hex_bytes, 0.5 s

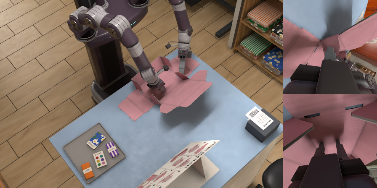R -4 1565 1083, 26 93 26, -70 0 71, 40. L 117 1520 1150, -13 64 -76, -12 -77 -63, 0. Base. Camera 1584, -6 83 55, 100 7 0

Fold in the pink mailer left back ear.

80080080080080080093078386FA51800800800FF1800800800
